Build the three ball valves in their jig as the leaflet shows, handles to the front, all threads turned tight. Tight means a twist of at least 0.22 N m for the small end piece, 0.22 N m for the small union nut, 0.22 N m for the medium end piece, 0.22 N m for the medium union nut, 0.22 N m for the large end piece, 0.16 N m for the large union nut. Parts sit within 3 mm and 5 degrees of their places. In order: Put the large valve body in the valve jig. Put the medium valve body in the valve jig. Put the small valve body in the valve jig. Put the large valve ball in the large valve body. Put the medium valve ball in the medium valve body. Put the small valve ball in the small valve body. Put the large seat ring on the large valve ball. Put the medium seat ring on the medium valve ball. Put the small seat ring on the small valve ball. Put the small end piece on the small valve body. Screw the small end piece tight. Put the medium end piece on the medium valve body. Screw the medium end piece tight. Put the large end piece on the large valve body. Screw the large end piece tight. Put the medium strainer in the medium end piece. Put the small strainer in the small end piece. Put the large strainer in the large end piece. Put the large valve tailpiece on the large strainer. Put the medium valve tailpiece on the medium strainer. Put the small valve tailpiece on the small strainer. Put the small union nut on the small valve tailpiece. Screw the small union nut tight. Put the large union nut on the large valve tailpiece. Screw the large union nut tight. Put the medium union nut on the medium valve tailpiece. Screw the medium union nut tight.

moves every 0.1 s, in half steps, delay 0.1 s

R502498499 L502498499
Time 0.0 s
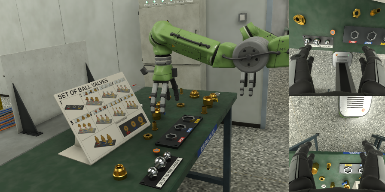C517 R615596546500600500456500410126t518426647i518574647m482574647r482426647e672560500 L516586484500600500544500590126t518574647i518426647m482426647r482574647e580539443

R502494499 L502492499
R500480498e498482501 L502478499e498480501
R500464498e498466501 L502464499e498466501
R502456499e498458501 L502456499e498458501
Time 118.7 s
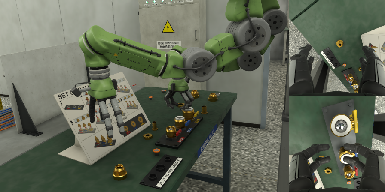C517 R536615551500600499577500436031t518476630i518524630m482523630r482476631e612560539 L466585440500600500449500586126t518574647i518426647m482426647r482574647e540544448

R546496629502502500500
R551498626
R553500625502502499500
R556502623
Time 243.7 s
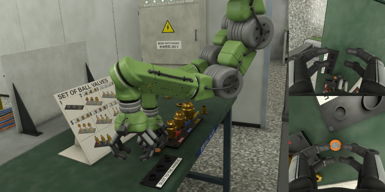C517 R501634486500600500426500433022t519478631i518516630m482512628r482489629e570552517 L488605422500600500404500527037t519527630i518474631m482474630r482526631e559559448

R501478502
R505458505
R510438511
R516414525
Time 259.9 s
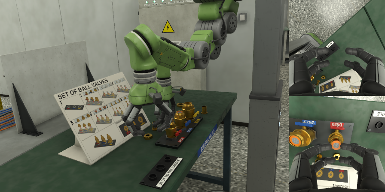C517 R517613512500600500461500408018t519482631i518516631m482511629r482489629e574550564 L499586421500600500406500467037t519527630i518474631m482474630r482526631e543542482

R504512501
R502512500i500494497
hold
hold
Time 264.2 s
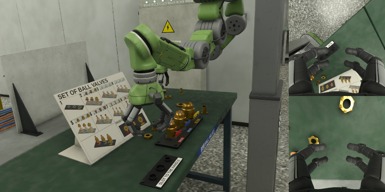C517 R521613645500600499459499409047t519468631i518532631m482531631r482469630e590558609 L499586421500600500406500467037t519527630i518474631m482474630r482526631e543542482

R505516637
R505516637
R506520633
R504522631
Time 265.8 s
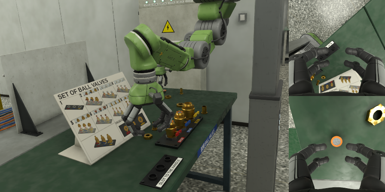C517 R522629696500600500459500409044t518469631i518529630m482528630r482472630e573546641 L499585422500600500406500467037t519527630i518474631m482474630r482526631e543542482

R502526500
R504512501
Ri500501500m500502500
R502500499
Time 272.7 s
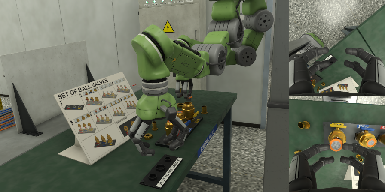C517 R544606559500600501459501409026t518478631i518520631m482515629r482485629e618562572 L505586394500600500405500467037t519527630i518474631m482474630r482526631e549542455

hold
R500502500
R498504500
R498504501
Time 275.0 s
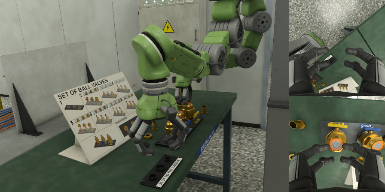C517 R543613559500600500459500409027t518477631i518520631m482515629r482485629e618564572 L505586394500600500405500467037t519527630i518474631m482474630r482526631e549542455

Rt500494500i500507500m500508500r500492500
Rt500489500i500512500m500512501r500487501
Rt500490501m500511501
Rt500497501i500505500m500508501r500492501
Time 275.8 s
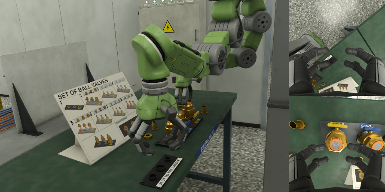C517 R543613559500600500459500409047t518469631i518531631m482530630r482470630e618564572 L505585394500600500405500467037t519527630i518474631m482474630r482526631e549542455

R505478505
R521472522
R541472543498502500500
R565488570498504500500
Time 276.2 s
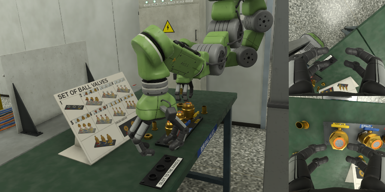C517 R546609562500600500459500409045t518470630i518531631m482530630r482470631e619563572 L505586394500600500405500467037t519527630i518474631m482474630r482526631e549542455

R581510588500504500500
R588536592502504500500
R582550585502504500500
R561552563
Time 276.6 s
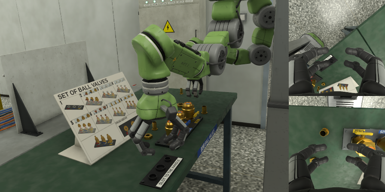C517 R562612580499600499457499410045t518470630i518531631m482530630r482470631e635562570 L506585394500600500405500467037t519527630i518474631m482474630r482526631e549542455

R537546540502502499500
R517530521
hold
hold
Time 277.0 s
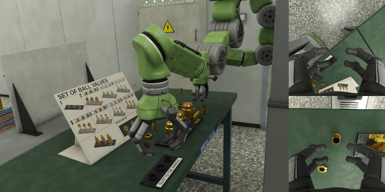C517 R569620587500600499456499410045t518470630i518531631m482530630r482470631e642561564 L505586394500600501405500467037t519527630i518474631m482474630r482526631e549542455

hold
R503522503t500504500i500497500m500497500r500503500
R503544503t500506500i500495500m500495500r500505500
R501560502i500495500
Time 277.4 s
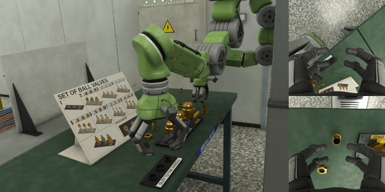C517 R569623587500600500456500410042t518471630i518530631m482529630r482471631e642561564 L505585394500600500405500467037t519527630i518474631m482474630r482526631e549542455

R502564500t500501500i500498500m500498500r500502500
R502554500t500501499i500496498m500497498r500503498
R501538502t500498500i500499500m500499500r500501500
R501520502t500500499i500496499m500496499r500504499
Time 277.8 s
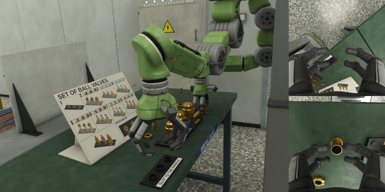C517 R569635587501600500456500410034t518475630i518525630m482525630r482475630e642563565 L505586394500600500405500467037t519527630i518474631m482474630r482526631e549542455

Rt500501501i500500501m500500501r500500501
R502500500t500502500i500498500m500498500r500502500
Rt500501501i500501501m500501501r500499501
Rt500502500i500498500m500498500r500502500
Rt500507500i500495500m500496500r500504500
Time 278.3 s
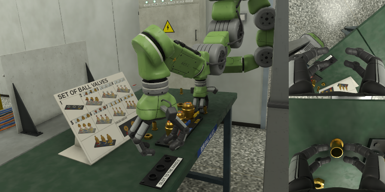C517 R569637587500600500455500410032t518476630i518524630m482523630r482477630e641563565 L505586394500600500405500467037t519527630i518474631m482474630r482526631e549542455

Rt500510500i500495500m500495500r500505500
Rt500504500i500495500m500496500r500504500
Rt500497500i500498500m500496500r500504500
Ri500500499m500496501r500504501
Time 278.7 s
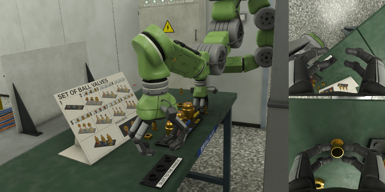C517 R569637587500600500456500410022t518483631i518520631m482519630r482481630e641563565 L505586394500600500405500467037t519527630i518474631m482474630r482526631e549542455

Rt500499499i500499499m500499500r500501500
Rt500503499i500495498m500497499r500503499
Rt500506498i500491497m500494497r500506497
R501498502t500507497i500490496m500493496r500507496
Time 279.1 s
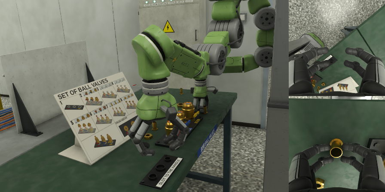C517 R569637587500600500456500410023t518480630i518519630m482516630r482484630e641563565 L505586394500600500405500467037t519527630i518474631m482474630r482526631e549542455

R501496502t500506498i500492497
R501488502t500507497i500491497m500496498r500504498
R500476500m500498500r500502500
R499454498
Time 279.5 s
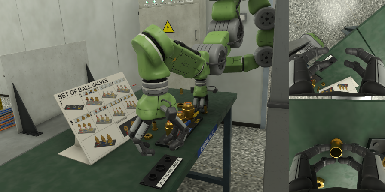C517 R569636587500600500455500410020t518481630i518517630m482510627r482490627e642563564 L505586394500600500405500467037t519527630i518474631m482474630r482526631e549542455

R494432492t500506498
R482408481
R466394465
R448404444
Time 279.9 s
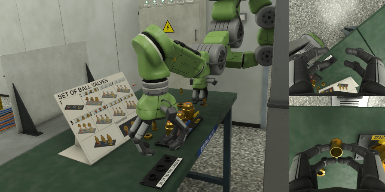C517 R567622585500600500455500410020t518482631i518517631m482509627r482491627e642562566 L505585394500600500405500467037t519527630i518474631m482474630r482526631e549542455

R432426427t501505498i500492497m500501501r500499501e430494532
R420458416i500493497m500502501r500498501
R421488414t500504498
R437510431
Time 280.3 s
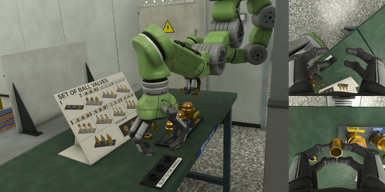C517 R553606571500600501455500410020t519481631i518517631m482509628r482491628e628561572 L506585394500600500405500467037t519527630i518474631m482474630r482526631e549542455

R458522454
R481516479
R496506493
hold
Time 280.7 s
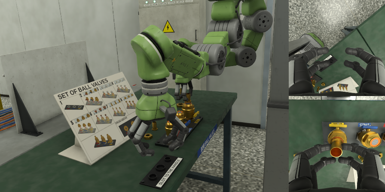C517 R543609560501600500455501410020t518481631i518517631m482510628r482490628e618563572 L505586394500600500405500467037t519527630i518474631m482474630r482526631e549542455

R502498500500500502500
hold
R502500500
R502504500
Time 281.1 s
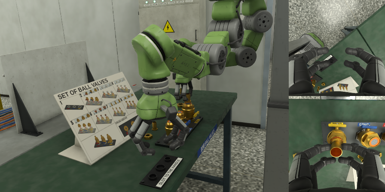C517 R543609560500600500455500410020t518481631i518517631m482510628r482490628e618563572 L505585394500600500405500467037t519527630i518474631m482474630r482526631e549542455

R502508500
R502508500
R502506500
R502504500
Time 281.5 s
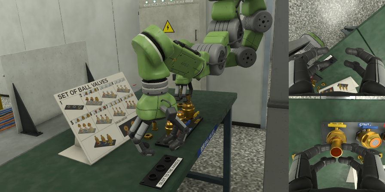C517 R543611560500600500455500410020t518481631i518517631m482510628r482490628e618563572 L505586394500600500405500467037t519527630i518474631m482474630r482526631e549542455

R502506500
R501506502
R501506502
hold
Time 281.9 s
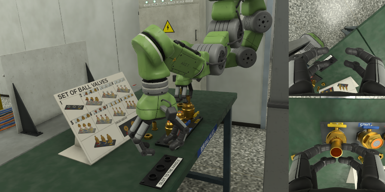C517 R543612560500600500455500410020t518481631i518517631m482510628r482490628e618564572 L505585394500600500405500467037t519527630i518474631m482474630r482526631e549542455

Rt500505498i500492497m500499500r500501500
Rt500506497i500491496m500498499r500502499
hold
R501500502 L501494502
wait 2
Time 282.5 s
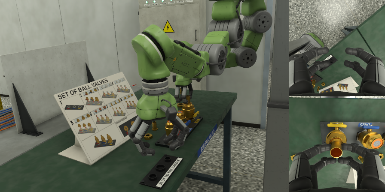C517 R543612560500600500455500410019t518482630i518517630m482509627r482491627e618564572 L505585394500600500406500467037t519527630i518474631m482474630r482526631e549542455

hold
L502492500
hold
hold
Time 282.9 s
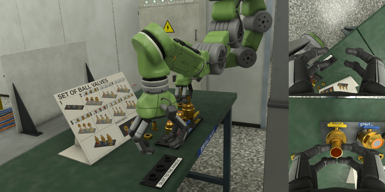C517 R543612560500600500455500410019t518482630i518517630m482509627r482491627e618564572 L505584394500600500405500467037t519527630i518474631m482474630r482526631e549542455

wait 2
R502500500t500503499i500496499
Rt500499500i500499500
R502502500i500501500m500501500r500499500
Rt500498500i500502500m500502500r500498500
Rt500498500i500502500m500503500r500497500
Rt500497500i500503500m500504500r500496500
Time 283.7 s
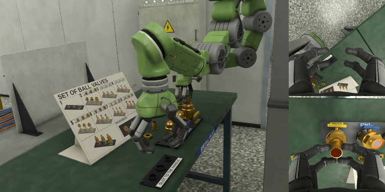C517 R543612560500600500455500410023t518480630i518519630m482509627r482491627e618564572 L505584394500600500405500467037t519527630i518474631m482474630r482526631e549542455

Rt500493501i500508500m500513502r500487502
Rt500495501i500506500m500513503r500487503
Rt500498500i500504500m500511503
Rr500494502
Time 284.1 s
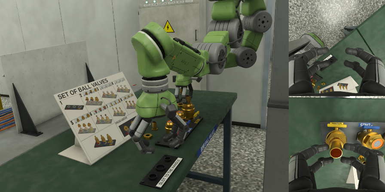C517 R543612560500600500455500410035t518474631i518525631m482519629r482481629e618564572 L505584394500600500405500467037t519527630i518474631m482474630r482526631e549542455

Rm500503501
hold
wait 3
R502498500
R502490500
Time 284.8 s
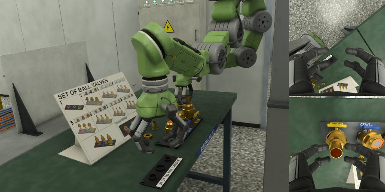C517 R543612560500600500455500410035t518475631i518526631m482525630r482475630e618564572 L505584394500600500405500467037t519527630i518474631m482474630r482526631e549542455

R502476500
R502464500
R502454500
R495454497500486500500
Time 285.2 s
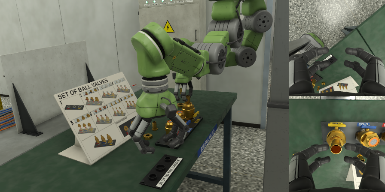C517 R543608559500600500455500410035t518475631i518526631m482525630r482475630e617563572 L505584394500600500405500467037t519527630i518474631m482474630r482526631e549542455

R482462491500462500500
R468476482500436500500
R455488474500418500500 L501500502
R449496473500406500500
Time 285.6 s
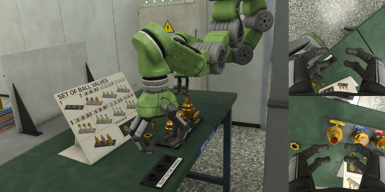C517 R539600557500600500480500402035t518475631i518526631m482525630r482475630e612559571 L506584394500600500405500467037t519527630i518474631m482474630r482526631e549542455

R453504474500402500500
R457510475500402500500
R460512478500402502500
R462514478498402501500
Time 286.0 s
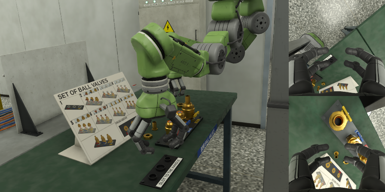C517 R529601551501600500548500412035t518475631i518526631m482525630r482475630e602556568 L505584394500600500405500467037t519527630i518474631m482474630r482526631e549542455

R464518479498402501500
R464520479500402502500
R466524481500402502500
R466528481500400502500
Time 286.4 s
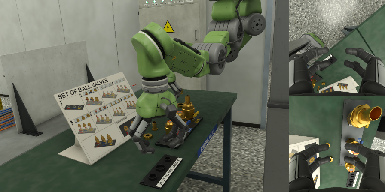C517 R520605547501600500594499465035t518475631i518526631m482525630r482475630e594554566 L505584394500600500405500467037t519527630i518474631m482474630r482526631e549542455

R468532482498400501500
R468536480498404501500
R471544482500408502500
R477542486500420502500
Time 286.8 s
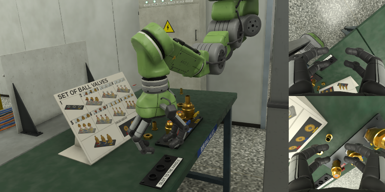C517 R512612542501600500593499536035t518475631i518526631m482525630r482475630e586552563 L505584394500600500405500467037t519527630i518474631m482474630r482526631e549542455

R484538490500438502500
R491526494500462502500
hold
hold
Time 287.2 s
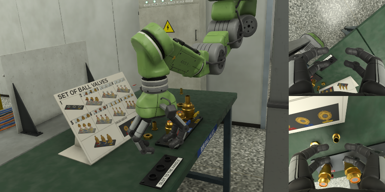C517 R508620540501600500567499574035t518475631i518526631m482525630r482475630e581551561 L505584394500600500405500467037t519527630i518474631m482474630r482526631e549542455

hold
hold
hold
R501520502500496500500t501503500i500497500m500497500r500502500
